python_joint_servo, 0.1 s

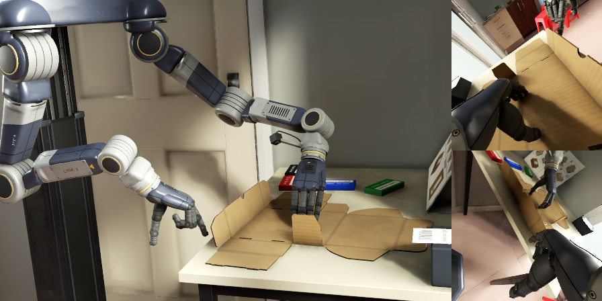R joints 3 -16 -11 115 21 -69 -40, 340 -79 28, 1 1 -100, 70 71 2, 72, tips 15 -12 123, 15 105 124, 6 44 74, -10 40 66, -22 39 59. L joints 39 50 -70 56 84 -71 -70, 527 165 17, -8 -3 -100, -25 97 -1, 76, tips 15 -1 124, 21 -91 126, 3 -91 123, -12 -93 122, -27 -92 108. Torso joints 588. Base. Camera 1125 -1115 498, -52 83 -21, 85 51 -7
right.servo_j([0.046, -0.281, -0.190, 2.007, 0.365, -1.209, -0.705])
right.gripper.move(0.072)
right.move_thumb(0.015, -0.012, 0.123)
right.move_index(0.015, 0.105, 0.124)
right.move_middle(0.006, 0.044, 0.074)
right.move_ring(-0.010, 0.040, 0.066)
right.move_little(-0.022, 0.039, 0.059)
left.servo_j([0.682, 0.867, -1.218, 0.981, 1.459, -1.238, -1.223])
left.gripper.move(0.076)
left.move_thumb(0.015, -0.001, 0.124)
left.move_index(0.021, -0.091, 0.126)
left.move_middle(0.003, -0.091, 0.123)
left.move_ring(-0.012, -0.093, 0.122)
left.move_little(-0.027, -0.092, 0.108)
torso.move(0.588)
base.move(0.000, 0.000, 0.000)

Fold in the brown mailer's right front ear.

right.servo_j([0.051, -0.237, -0.174, 1.982, 0.393, -1.241, -0.734])
right.move_thumb(0.016, -0.013, 0.122)
right.move_index(0.015, 0.106, 0.124)
right.move_ring(-0.010, 0.040, 0.067)
right.move_little(-0.021, 0.039, 0.059)
left.servo_j([0.670, 0.862, -1.221, 0.950, 1.460, -1.239, -1.237])
left.gripper.move(0.073)
left.move_thumb(0.015, -0.003, 0.124)
left.move_middle(0.004, -0.092, 0.125)
left.move_ring(-0.012, -0.092, 0.122)
left.move_little(-0.027, -0.093, 0.108)
